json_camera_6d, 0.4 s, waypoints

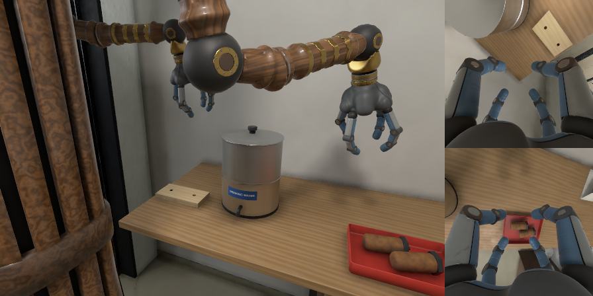R 426 -19 744, 28 86 43, 51 25 -82, 79, tips 0 -49 179, 49 0 179, 0 50 179, -50 0 179. L -101 -159 1000, 22 85 47, -39 52 -76, 79, tips 0 49 179, 50 0 178, 0 -50 179, -49 0 178. Camera 518, 0 -95 -31
{"right": {"position": [0.426, -0.019, 0.744], "rotation": [0.811, -0.450, 0.373, 0.514, 0.246, -0.821], "gripper": 0.079, "thumb": [0.000, -0.049, 0.179], "index": [0.049, 0.000, 0.179], "middle": [0.000, 0.050, 0.179], "ring": [-0.050, 0.000, 0.179]}, "left": {"position": [-0.101, -0.159, 1.000], "rotation": [0.892, 0.013, -0.452, -0.392, 0.518, -0.760], "gripper": 0.079, "thumb": [0.000, 0.049, 0.179], "index": [0.050, 0.000, 0.178], "middle": [0.000, -0.050, 0.179], "ring": [-0.049, 0.000, 0.178]}}

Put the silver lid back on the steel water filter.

{"done": true}
